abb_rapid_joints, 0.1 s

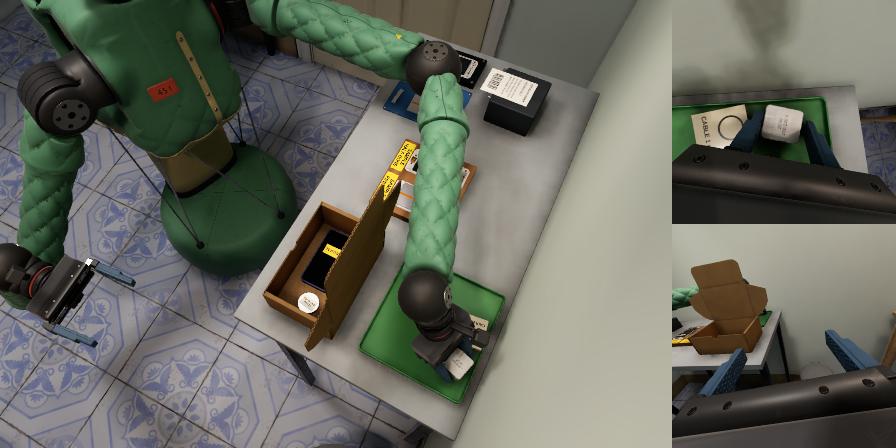R joints 4 39 32 143 -110 66 -4, 573 -404 169, 88 46 -14, 47 -88 8, 110. L joints 92 20 -91 72 -114 73 59, 1041 21 21, 51 2 -86, 5 -100 0, 56. Torso joints 457. Base. Camera 1064 -232 996, -37 26 -89, 66 75 -6
T_ROB_R: MoveAbsJ [4.0,38.8,31.8,143.0,-109.7,66.3,-3.7], vmax, fine, tool0;
T_ROB_R: g_MoveTo 110.0;
T_ROB_L: MoveAbsJ [92.2,19.8,-91.3,71.9,-113.7,72.7,58.9], vmax, fine, tool0;
T_ROB_L: g_MoveTo 55.9;
Set_torso [457.4];
Set_base [0.0,0.0,0.0];

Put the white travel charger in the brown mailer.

T_ROB_L: MoveAbsJ [92.2,19.8,-91.3,71.8,-113.7,72.6,58.6], vmax, fine, tool0;
